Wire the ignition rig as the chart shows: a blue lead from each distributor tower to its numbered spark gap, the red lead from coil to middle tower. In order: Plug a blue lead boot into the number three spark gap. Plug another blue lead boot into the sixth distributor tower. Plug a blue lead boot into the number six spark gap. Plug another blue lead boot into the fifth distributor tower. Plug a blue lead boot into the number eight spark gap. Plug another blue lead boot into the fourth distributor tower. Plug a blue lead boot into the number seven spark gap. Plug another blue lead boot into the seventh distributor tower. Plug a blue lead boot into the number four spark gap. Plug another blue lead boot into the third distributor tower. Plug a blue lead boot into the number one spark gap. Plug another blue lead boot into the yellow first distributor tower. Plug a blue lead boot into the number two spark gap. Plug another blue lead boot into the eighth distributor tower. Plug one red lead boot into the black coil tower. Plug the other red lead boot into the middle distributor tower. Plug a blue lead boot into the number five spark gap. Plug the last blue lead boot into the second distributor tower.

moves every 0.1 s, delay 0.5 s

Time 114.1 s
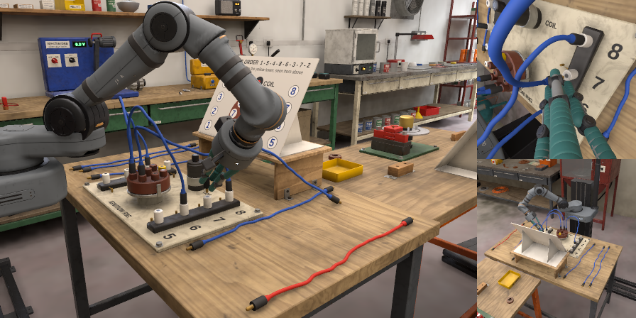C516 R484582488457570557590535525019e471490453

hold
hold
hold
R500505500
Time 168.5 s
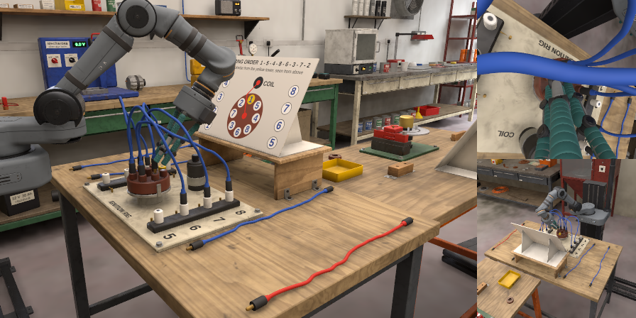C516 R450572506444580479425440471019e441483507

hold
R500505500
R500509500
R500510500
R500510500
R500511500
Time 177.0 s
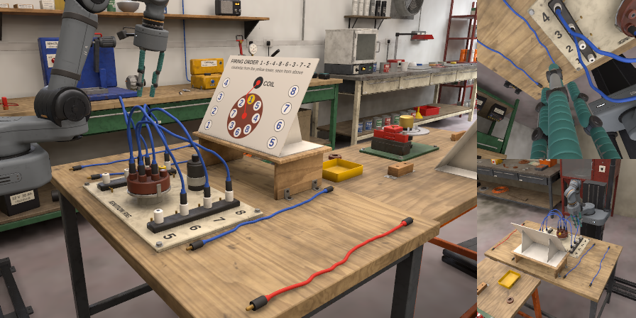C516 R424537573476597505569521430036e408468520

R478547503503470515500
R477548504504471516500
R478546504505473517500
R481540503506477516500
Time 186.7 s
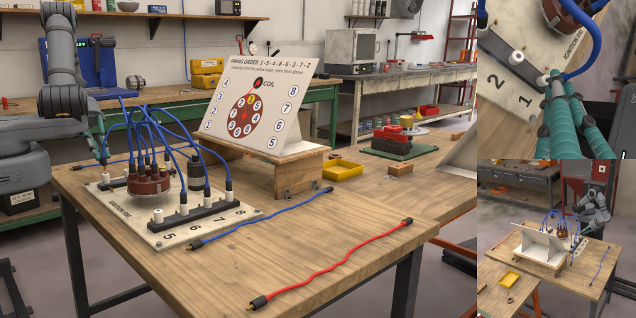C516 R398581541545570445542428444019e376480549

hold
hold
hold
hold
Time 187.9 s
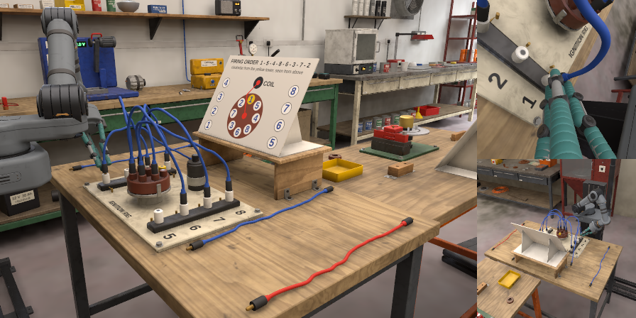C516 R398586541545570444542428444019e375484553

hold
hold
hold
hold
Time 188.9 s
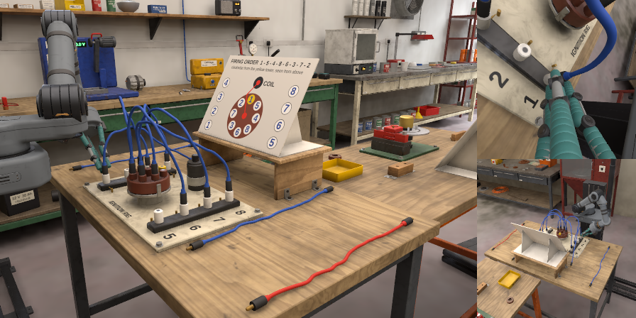C516 R397588541546569444542428445017e374486554

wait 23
R502506500
R502506499503500503500
R502505499
R502504499502500502510
hold
hold
hold
hold
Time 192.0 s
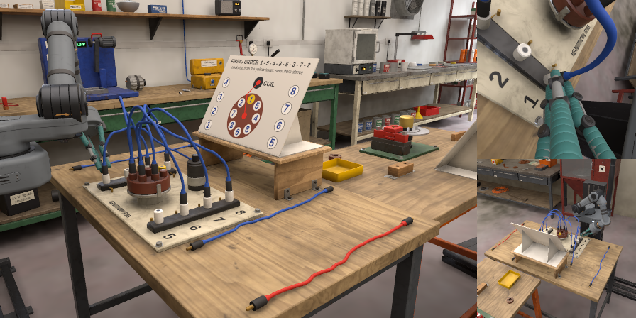C516 R397588541545570445542429444016e374485553

hold
hold
R501499500
R500498501
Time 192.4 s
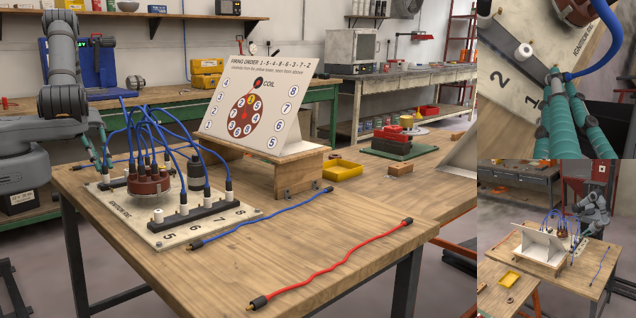C516 R398589541544571446543430443027e375485553

R497494504
R493489509500500500506
R487481515
R485474521501501499500
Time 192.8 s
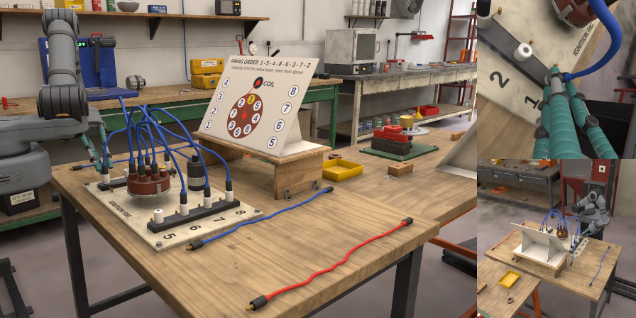C516 R398589541544572446544430443027e375485552

R494469530505503497500
R507469538511505494500
R526477539518507491500
R542486538523509489500
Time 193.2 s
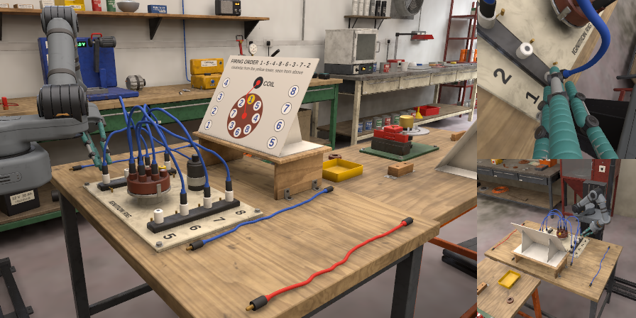C516 R396585544544572446544431443028e375483552

R549494537525511489500
R550499537526511490500
R550503537527511491500
R550506538528511492500
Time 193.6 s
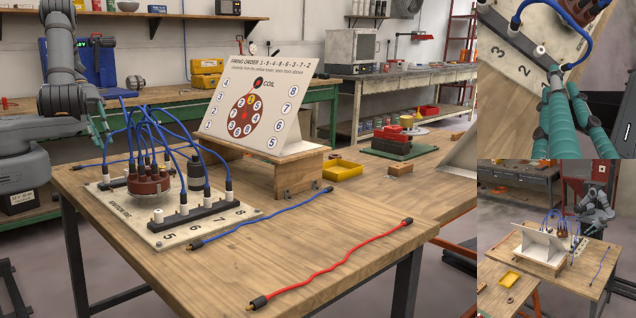C516 R395572558545576453537437432033e375478550

R550510538528511493500
R548513536528511494500
R541512532525510496500
R533510525520507498500
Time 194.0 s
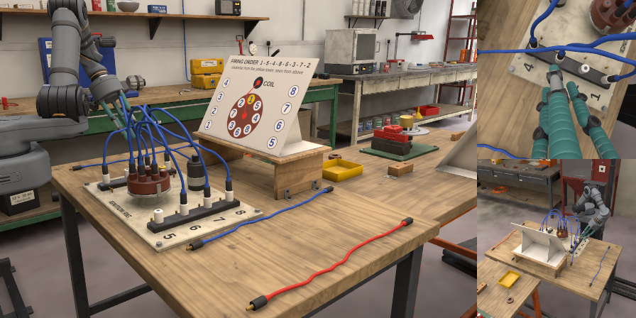C516 R416570574551583475516463409033e384475545

R524508519515505498500
R516506513511503499500
R508503507507501499500
R503501502
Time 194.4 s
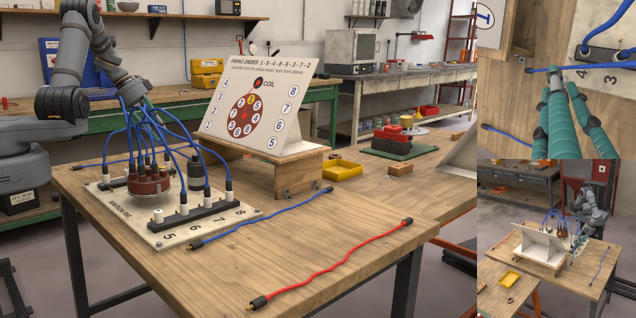C516 R436575590556583499497501400033e393478543

hold
hold
R503507504501501501500
R505513508501503501500
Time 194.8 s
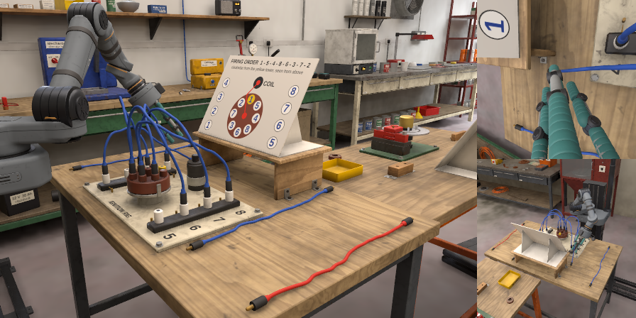C516 R446578597558581510489520403033e398482542

R507520512501504502500
R508523515502504502500
R510524514503504501500
R510523513503504501500
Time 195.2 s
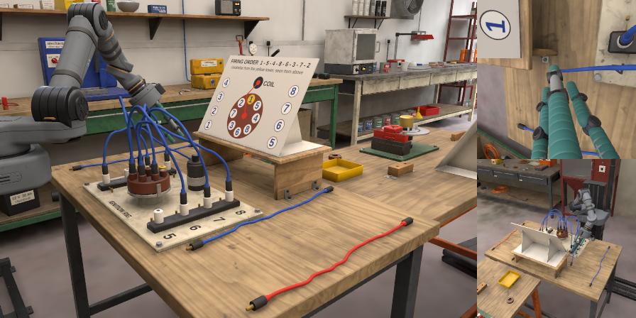C516 R446578598558581512490522403033e399482542

R511523511502503501500
R511521509501502501500
R510517505
R508513503
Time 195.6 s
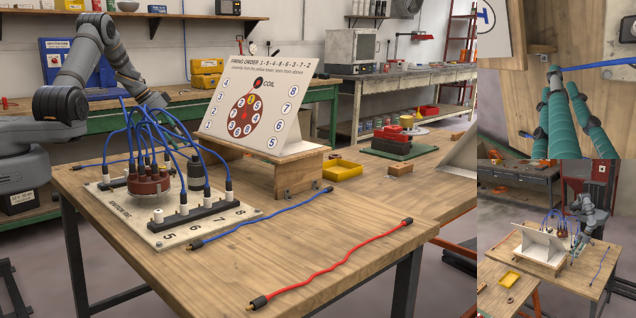C516 R449587603556582510483523404033e401488549

R506508501
R504505500501500500467
R502503500
hold
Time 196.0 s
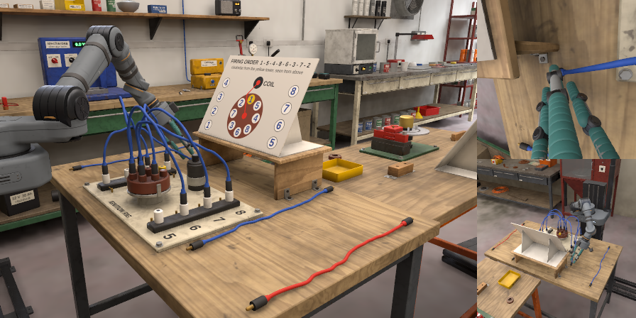C516 R454597607555583509478525406033e405497556

R500501500
hold
hold
hold
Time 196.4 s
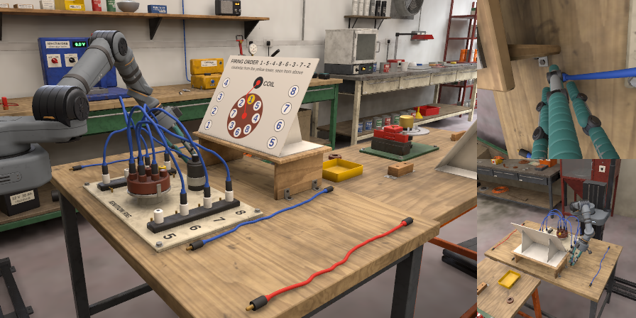C516 R456601608555583509478525406032e407500557

R500500500
R500499500
R499497501
R497495501
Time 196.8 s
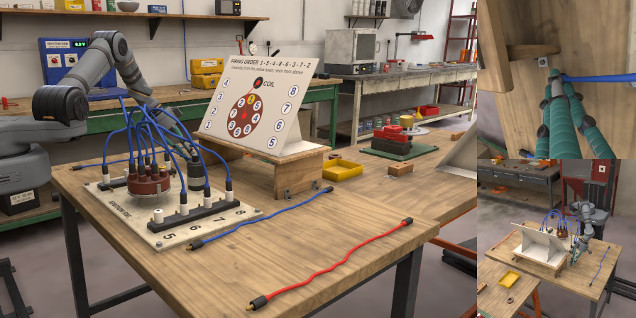C516 R456601608556583510478526406019e407500557

R495491501
R493486501
R492483501
R491482501
R492485501
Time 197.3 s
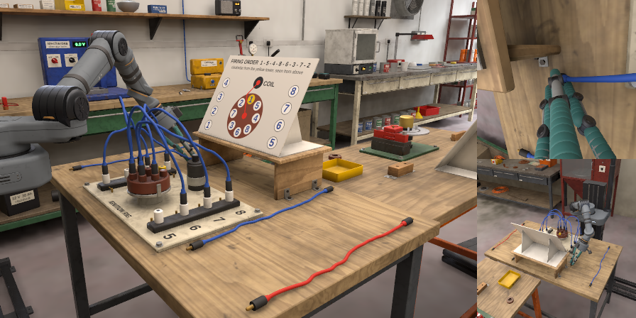C516 R456600608555583509478526406019e407500557

R494489501
R497494501500500500500
hold
hold
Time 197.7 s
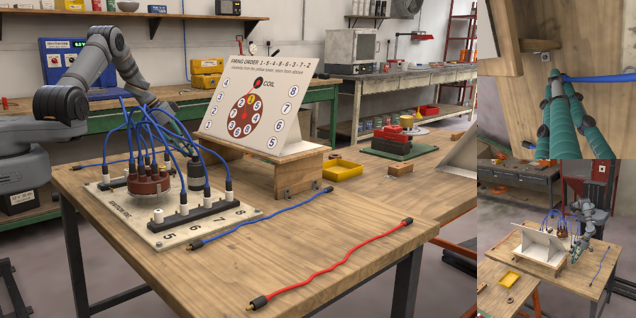C516 R453595608555583510478526406019e405496556

hold
hold
hold
hold
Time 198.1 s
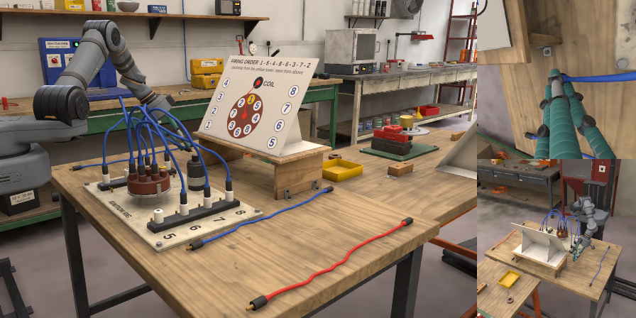C516 R451590609555583510478526406019e403493554

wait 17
R491487501
R483473500499500501500
R483459491497501505500
R489452479494503509500
R498451469492505513500
R506454462491505515500
R509458458490505515500
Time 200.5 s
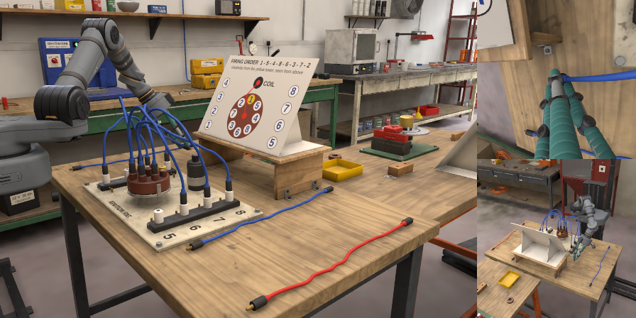C516 R448586609555583510478526406019e402492554

R510461454489505516500
R511468450488506516500
R513476446488506516500
R514485442488506515500
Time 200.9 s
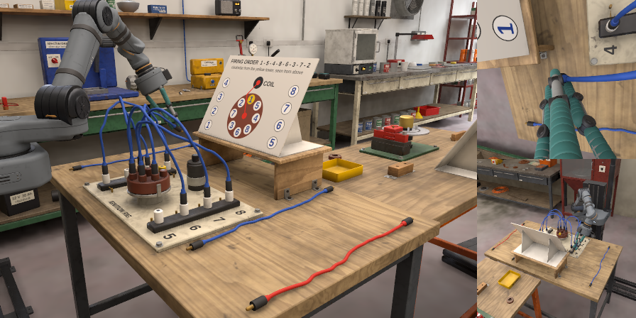C516 R445566599543590500471514405019e401479545

R515492440488506515500
R515500439487505515500
R514509442486505516500
R511525451486506516500
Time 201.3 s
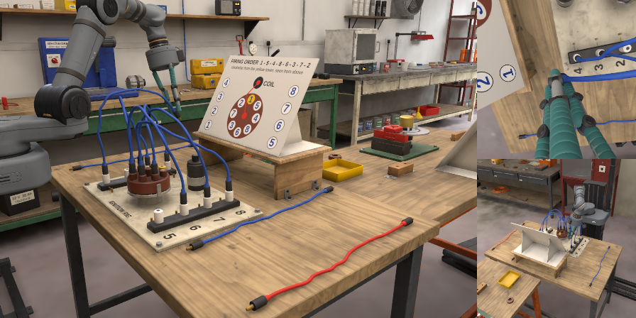C516 R450550579520597484463492407019e408474538

R505539460486506515500
R493538462488504512500
R484529460491501507500e508505485
R481518463495500503500e499496480
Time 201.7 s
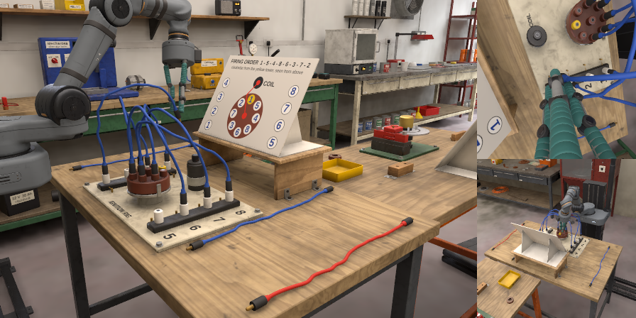C516 R456547553496594467461468414019e418476533

R484511469497501502500
R490508481
R494507490499500501500
R497504495
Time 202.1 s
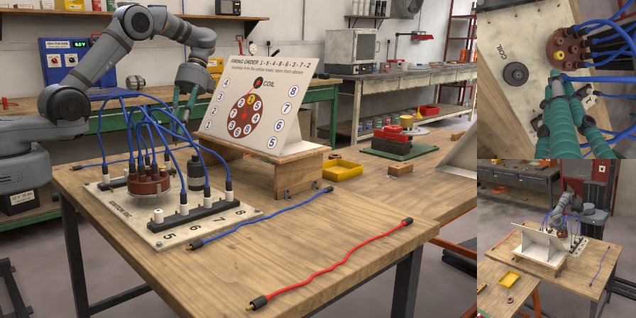C516 R456562535475583451464445425019e431484534

hold
hold
hold
hold
